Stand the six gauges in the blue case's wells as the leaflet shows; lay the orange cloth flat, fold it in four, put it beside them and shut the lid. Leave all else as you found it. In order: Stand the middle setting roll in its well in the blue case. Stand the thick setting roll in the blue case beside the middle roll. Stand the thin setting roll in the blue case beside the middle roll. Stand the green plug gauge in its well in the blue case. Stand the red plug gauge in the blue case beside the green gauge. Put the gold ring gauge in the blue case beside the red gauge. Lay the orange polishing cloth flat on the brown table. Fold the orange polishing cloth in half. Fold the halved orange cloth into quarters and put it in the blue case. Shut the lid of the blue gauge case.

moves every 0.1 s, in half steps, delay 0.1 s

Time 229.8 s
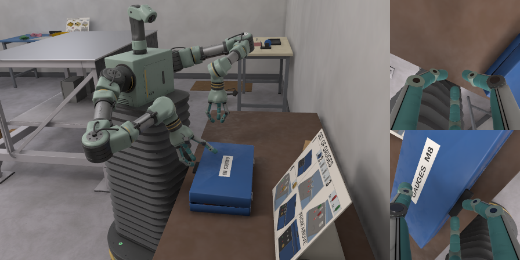C524 R497661537539592495409539516075t500412644i520512647m480512647e421621496 L522653617499600500576501435031t500523647i520488646m480488647e559576674

R555500494
R541518494
R521530496498500502500
R508530499
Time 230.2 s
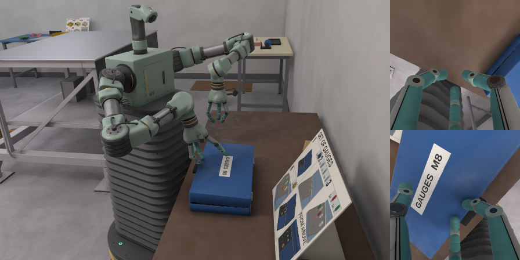C524 R505663536530595494407531518074t500412644i520511646m480511646e432620498 L522653617499600500576500435031t500523647i520488646m480488647e559576674

R502522500
Ri502502501m498502501
Ri501501501m499501501
R500506500
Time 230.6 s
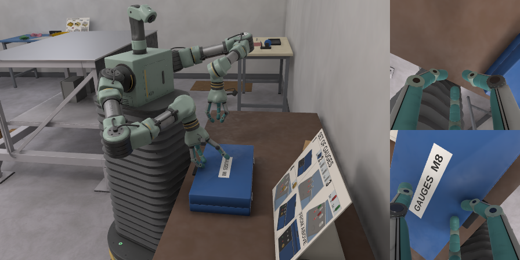C524 R505665536530595494406531517072t500412644i519511645m481510645e433621498 L522653617499600500576500435031t500523647i520488646m480488647e559576674

hold
R498502502t500510502i514509501m486509501
R498484502t500518502i514509501
R498460502502500502500t500519501
R492428501503500512500t500520500
